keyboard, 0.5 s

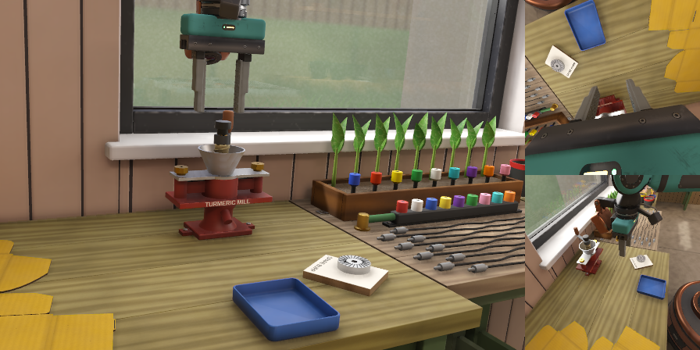R -56 95 831, 0 100 0, -93 0 -38, 49. Camera 372, 2 23 97, 100 -7 0

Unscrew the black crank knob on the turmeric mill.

> a4 r20 w113 q2
